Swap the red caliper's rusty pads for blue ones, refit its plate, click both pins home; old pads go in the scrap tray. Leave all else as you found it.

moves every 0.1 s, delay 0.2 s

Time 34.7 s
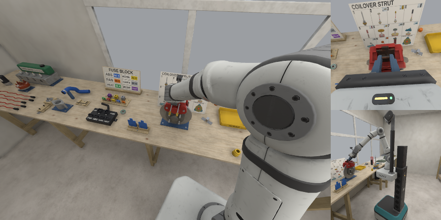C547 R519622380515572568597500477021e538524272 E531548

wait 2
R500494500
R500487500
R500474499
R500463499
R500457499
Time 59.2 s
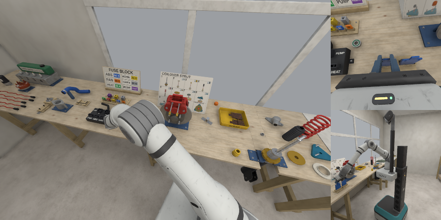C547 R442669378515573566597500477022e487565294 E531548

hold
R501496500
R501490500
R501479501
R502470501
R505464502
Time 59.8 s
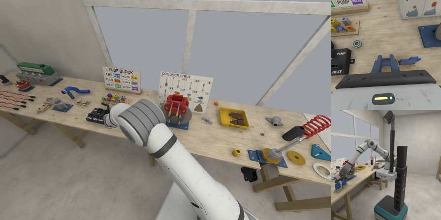C547 R442667378515574566597500477021e487564294 E531548

R510461502501500500500
R517459502
R524458502502500500500
R527457502
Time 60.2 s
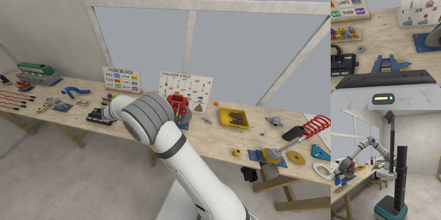C547 R445651379516573566597500477021e492556291 E531548

R528456501501500499500
R529456501501500499500
R529457502502500499500
R530456502
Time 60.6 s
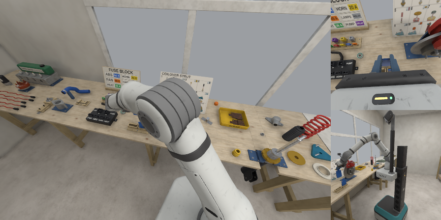C547 R455635380516572567597500477021e503544286 E531548

R529456502501500500500
R530457502502500500500
R530459502
R533463501
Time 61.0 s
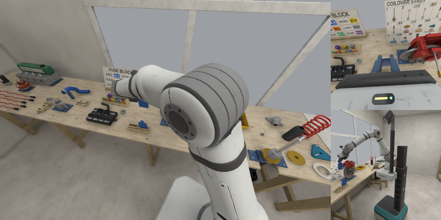C547 R470614381516571569597500477021e515534279 E531548

R536469500501500500500
R541476500
R544482500
R548488499
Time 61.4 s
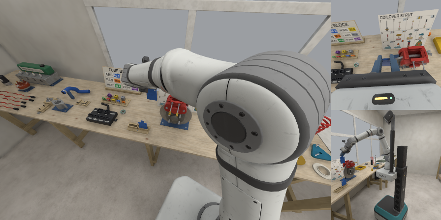C547 R485599381516569570597501478021e526527272 E531548

R549493498
R548496498
R544498498
R533502498
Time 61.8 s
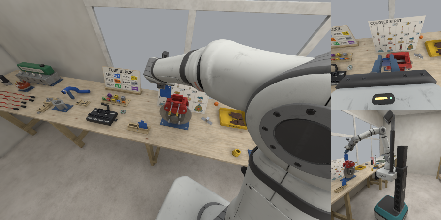C547 R506595381515569570597501478021e537522265 E531548

R521506498
R510507498
R504505499
R502502499
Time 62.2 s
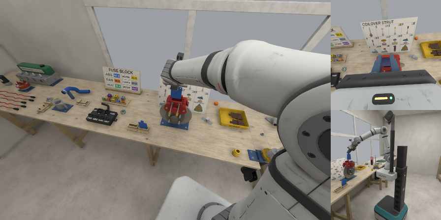C547 R518597380516569570597501478021e543520260 E531548

hold
R500499499501500499500
R500499499
hold
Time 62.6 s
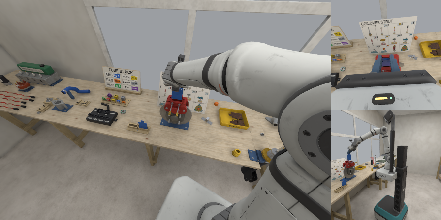C547 R519598380516569570597501478021e543520260 E531548

hold
R500506501
R500513502501501500500
R501517501
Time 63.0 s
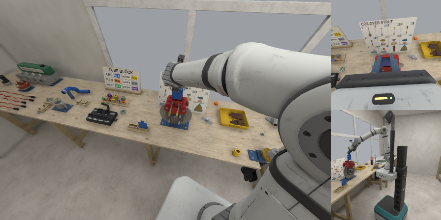C547 R519598380516569571597500478021e543520260 E531548

R500518499
R500515498
R499514498
R499515498
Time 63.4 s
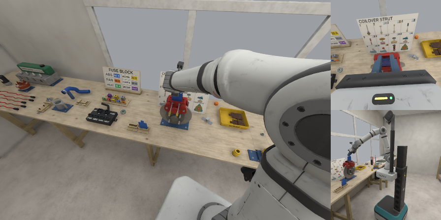C547 R519605380517568571597500477021e541521263 E531548

R500517499
R501519500501500500500
R500519501
R500516500501500500500
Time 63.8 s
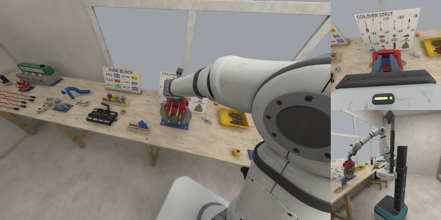C547 R519614380517568571597500477021e540522266 E531548

R500512499
R500508499501500499500
R500506499
R500503500501500500500
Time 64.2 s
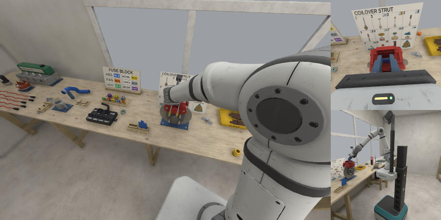C547 R519620380517567572597500477021e538524270 E531548

hold
hold
hold
R500500500500500500511
hold
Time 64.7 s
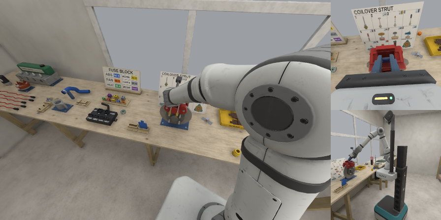C547 R519622380517567572597500477021e538524271 E531548

hold
hold
R500497498
R499493496
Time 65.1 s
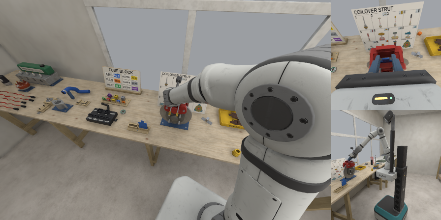C547 R519622380517567572597500477032e538524272 E531548

R497488493
R494482490499500500500
R487483490495500501503
R476491493491500502500
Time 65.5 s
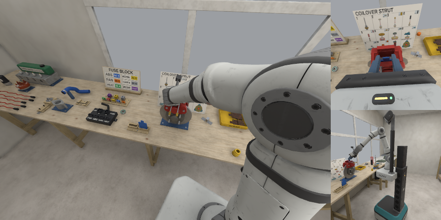C547 R518618378517567572597500477032e539523269 E531548

R466500497487500503500
R460506499484500504500
R458508499483500504500
R458508499483499504500
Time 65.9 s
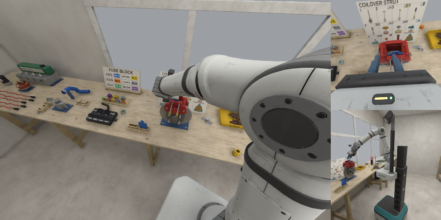C547 R507615375515577561597500477035e537523267 E531548

R459512499483499505500
R461517498484499505500
R465524497485500504500
R469531497485500503500
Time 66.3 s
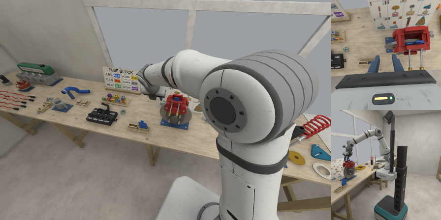C547 R491618375510590543597500477035e529528278 E531548

R472538498486500504500
R475543498487500504500
R476545497487500503500
R476546496487500503500
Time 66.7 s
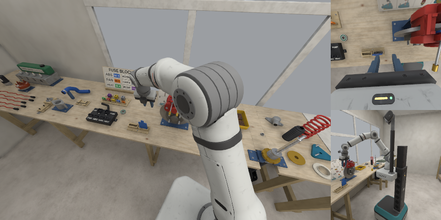C547 R477632374505598522597500477035e520537290 E531548

R478543497489500504500
R482537497490500503500
R486527498492500502500
R491518499495500502500
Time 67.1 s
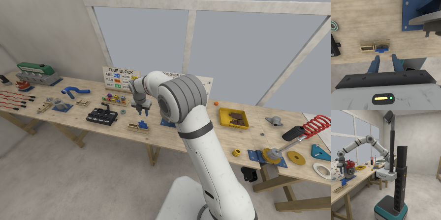C547 R466653372500600501597500477035e511551302 E531548

R495509499
R499503499
R499501500499500500500
hold
